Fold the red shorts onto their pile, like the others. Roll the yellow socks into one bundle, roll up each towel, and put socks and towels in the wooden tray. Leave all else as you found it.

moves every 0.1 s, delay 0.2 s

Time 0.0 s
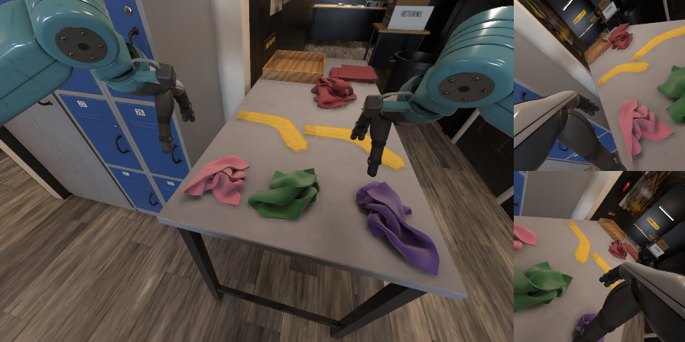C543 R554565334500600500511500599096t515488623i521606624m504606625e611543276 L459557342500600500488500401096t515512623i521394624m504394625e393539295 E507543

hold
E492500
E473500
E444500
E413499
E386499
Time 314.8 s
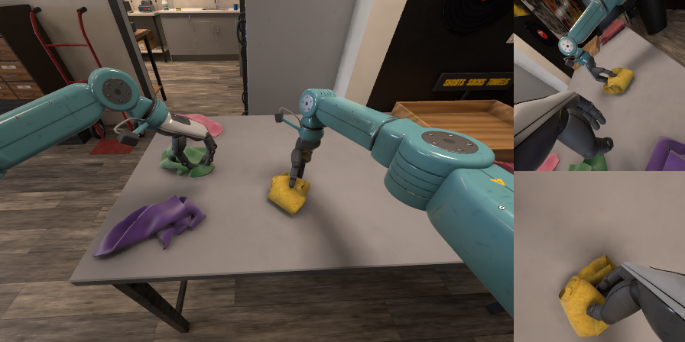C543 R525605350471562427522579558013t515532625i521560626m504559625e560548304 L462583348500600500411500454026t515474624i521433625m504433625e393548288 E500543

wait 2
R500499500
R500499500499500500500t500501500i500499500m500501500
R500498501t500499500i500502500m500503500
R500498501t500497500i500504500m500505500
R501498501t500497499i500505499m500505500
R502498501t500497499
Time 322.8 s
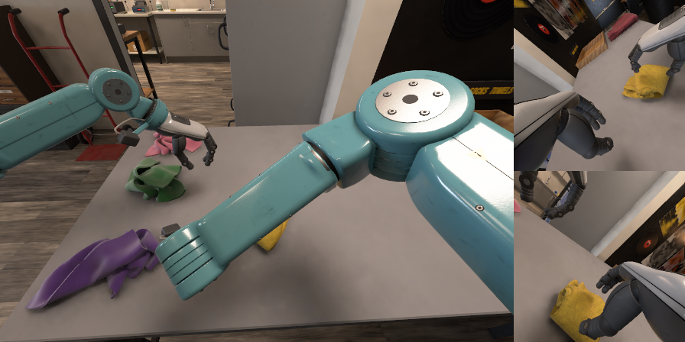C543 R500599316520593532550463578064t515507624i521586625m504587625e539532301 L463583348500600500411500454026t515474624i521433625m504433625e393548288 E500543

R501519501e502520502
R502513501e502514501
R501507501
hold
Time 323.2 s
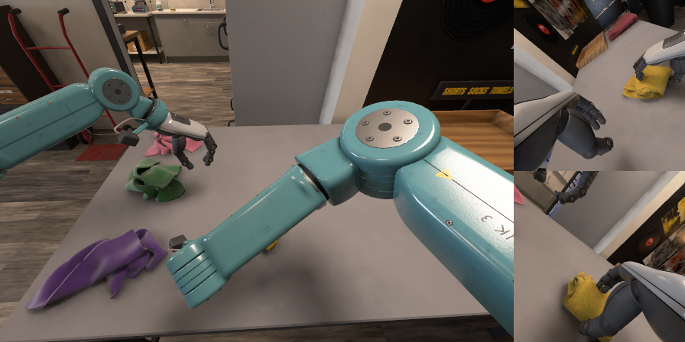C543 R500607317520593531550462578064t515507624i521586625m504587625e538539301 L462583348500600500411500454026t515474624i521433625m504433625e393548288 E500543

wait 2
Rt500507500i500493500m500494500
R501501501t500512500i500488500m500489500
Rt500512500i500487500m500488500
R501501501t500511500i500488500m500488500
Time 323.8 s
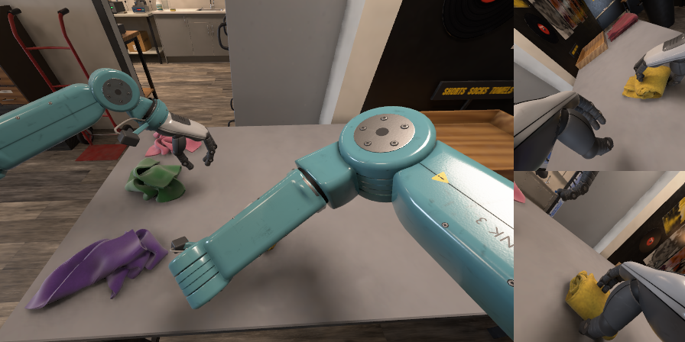C543 R500608317520593532550463578062t515508624i521585625m504586625e539541301 L462583348500600500411500454026t515474624i521433625m504433625e393548288 E500543

R500501501t500510500i500489500m500488500
R500502501t500509500i500489500m500488500
Rt500510500i500493500m500494500
R501502501t500504500i500495500m500494500
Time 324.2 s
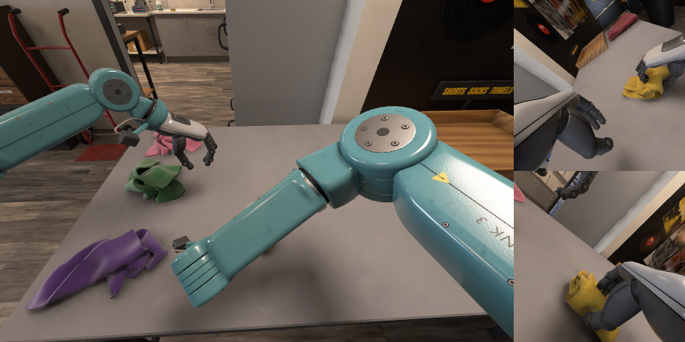C543 R501609317520593532550463578033t515522625i521570625m504570626e539541301 L462583348500600500411500454026t515474624i521433625m504433625e393548288 E500543

Rt500505500i500496500
Rt501506499i499496499m500497499
R501502501t502518494i499488496m500494497e502505501
Rt503526491i499482494m500490496e503506501
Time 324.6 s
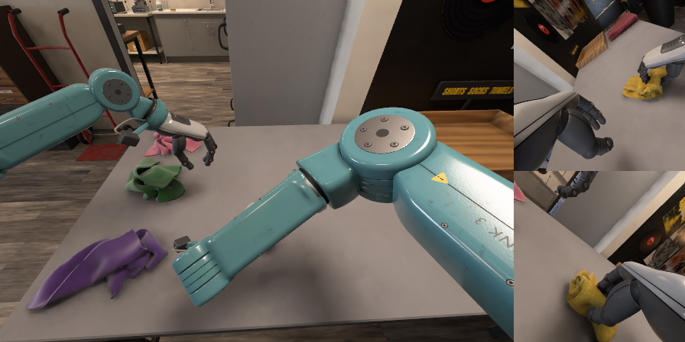C543 R501609318520593532550462578020t515528625i522563626m504562626e539541301 L462583348500600500411500454026t515474624i521433625m504433625e393548288 E500543

R501502501t502520493i499486495m500492497
Rt502516495i499489496m501494498
R501503501t502514496i499490497
Rt501512496i500492497m500496498
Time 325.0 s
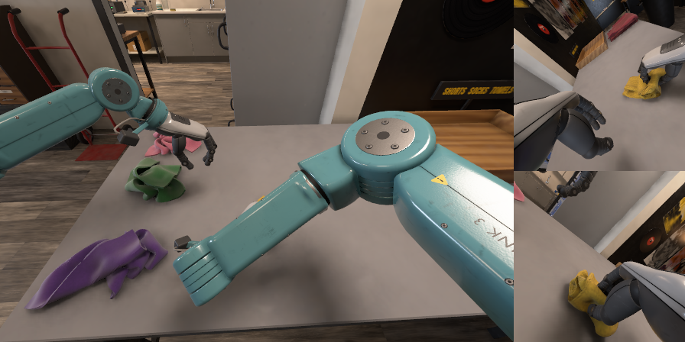C543 R501609318520593532550462578011t515534624i521560625m504560625e540542302 L462583348500600500411500454026t515474624i521433625m504433625e393548288 E500543

R501503501t501510497i500493498m500496499
R501503501t501509497i500494498m500497499
Rt501508498i500495499
Rt501507498
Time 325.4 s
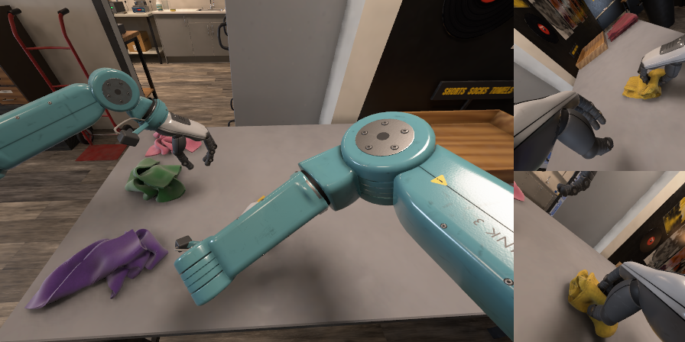C543 R501610318520593532550462578012t515533624i521560625m504560625e540542302 L462583348500600500411500454026t515474624i521433625m504433625e393548288 E500543

Rt501507498i500495499m500497499
Rt501506499i500496499
hold
Rt500506499m500498500
Rt500506499
Rt500505499
Rt500504499i499497499
Rt500503499i500498499
R501500502498499501500e505502501
R501496502496498502500i500498500e513500503
R502491503493497504500t501505499e522499505
R502486504491495505500i499497499e528498505
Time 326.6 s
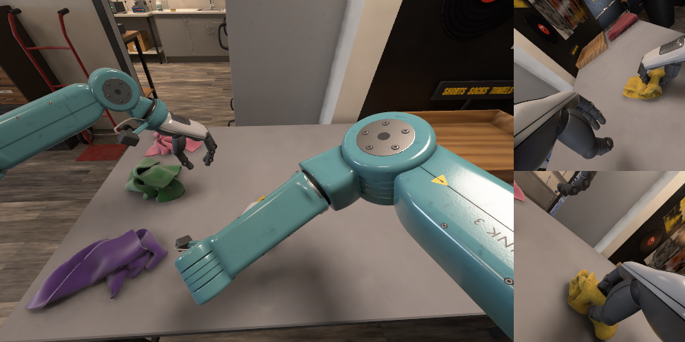C543 R501609319519593530550464579015t515531625i521560625m504560626e542543302 L463583348500600500411500454026t515474624i521433625m504433625e393548288 E500543

R502484505490494506500i500497499e529489504
R502484505489494507500t500504499e526478502
R501486505487494507500i500498500e525479501
R501489506487494506500t500503500e526487500
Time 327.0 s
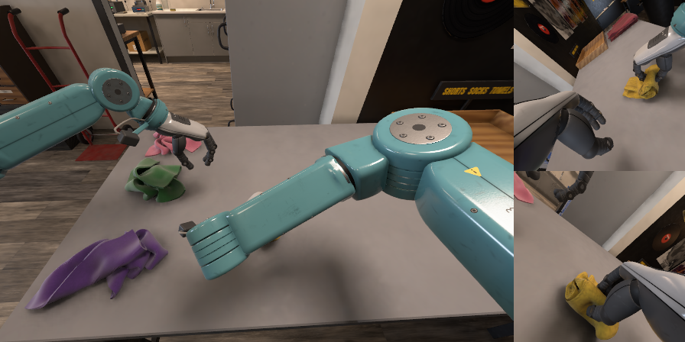C543 R502605320511597520546477586014t515531625i521560625m504560626e551541304 L462583348500600500411500454026t515474624i521433625m504433625e393548288 E500543

R502491507487494506500
R503492508487495506500
R502494508487495506500t500504499
R502495508487495505500
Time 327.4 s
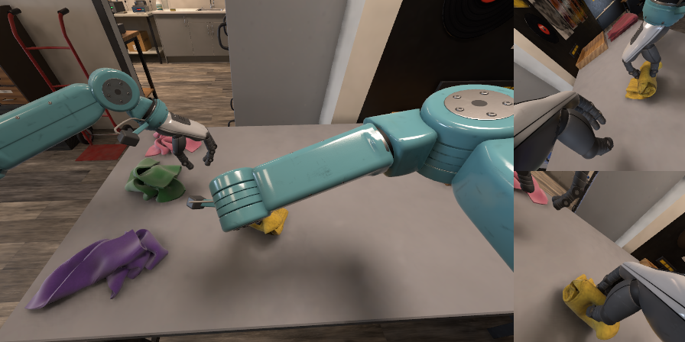C543 R502600322501600502539498592014t515531625i521560626m504560626e562535304 L462583348500600500411500454026t515474624i521433625m504433625e393548288 E500543

R502495509486495505500
R502495509486496505500
R502497510486496505500
R501499510486495505500
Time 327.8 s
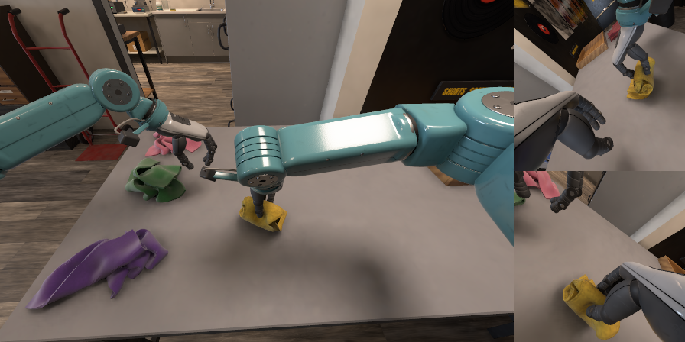C543 R503597325493597479531523592014t515531625i521560626m504560626e571536303 L462583348500600500411500454026t515474624i521433625m504433625e393548288 E500543

R501500511487495504500
R501501511487496504500
R501503512486496504500
R500506513486496503500
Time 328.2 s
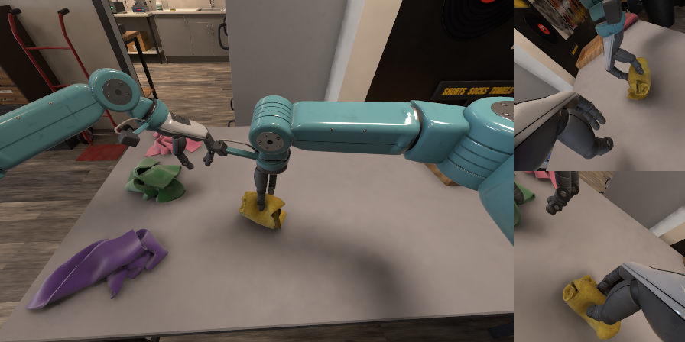C543 R503596328489590459523543587014t515531625i521560626m504560626e572539303 L462583348500600500411500454026t515474624i521433625m504433625e393548288 E500543

R500508514486495503500
R500508515487495503500
R500509515489495502500
R500510515491495501500
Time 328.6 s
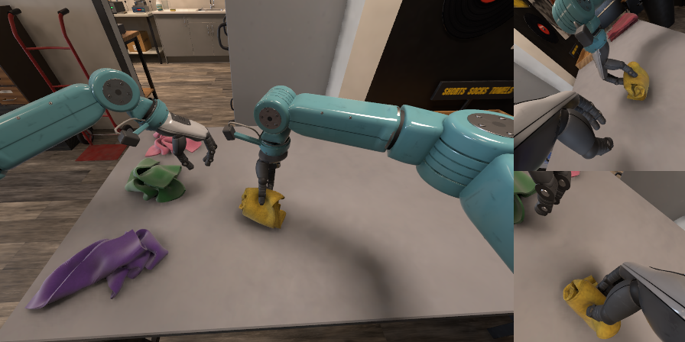C543 R503598334488579439514562577014t515531625i521560626m504559626e566543304 L462583348500600500411500454026t515474624i521433625m504433625e393548288 E500543

R500510515493495501500
R500510514494496501500
R500509511496497500500
R500507508498498500500
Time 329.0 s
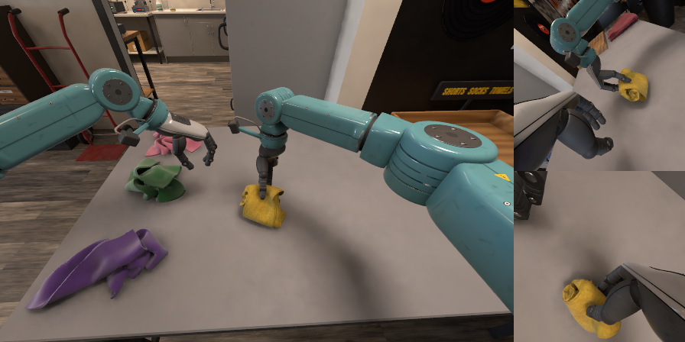C543 R503602339491570429508571570014t515531625i521560626m504559626e557546304 L462583348500600500411500454026t515474624i521433625m504433625e393548288 E500543

R500504505
hold
hold
hold
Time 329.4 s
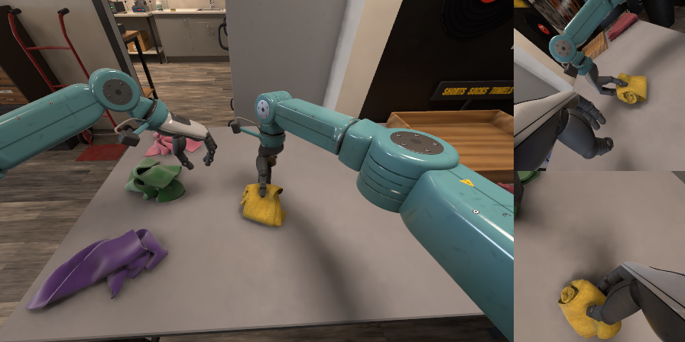C543 R503605342493567426506575566014t515531625i521560626m504559626e548548303 L462583348500600500411500454026t515474624i521433625m504433625e393548288 E500543

hold
R500500500500499500500
Lt500502500i500498500m500498500
L497500497t500508500i500493500m500493500
L492500492500501500500t500513500i500487500m500487500
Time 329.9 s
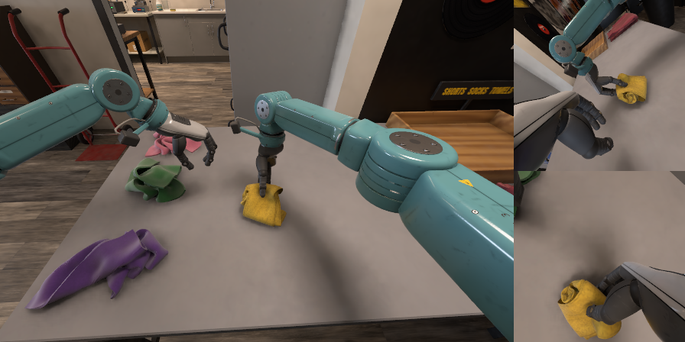C543 R503605342494567426505574567014t515531625i521560626m504559626e548548303 L462583348500600500411500454027t515474624i521432625m504432625e393548288 E500543

L486500487500503500500t500516500i500485500m500485500
L481501482500504500500i500489500m500489500
L479501479500504500500
L478501479500504500500
